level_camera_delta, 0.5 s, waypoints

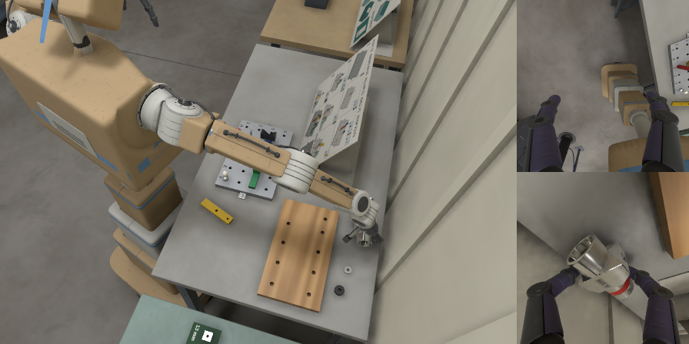R 355 1173 540, 27 94 21, -61 0 79, 63, tips 0 -40 146, 0 40 146. L -394 810 1153, 0 100 0, 81 0 -59, 126, tips 0 75 146, 0 -74 147. Base. Camera 1207, 0 84 55, 100 0 0

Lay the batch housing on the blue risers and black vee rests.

R470447505500500500485t500529492i500457486 L500500500500500500500 B500500500
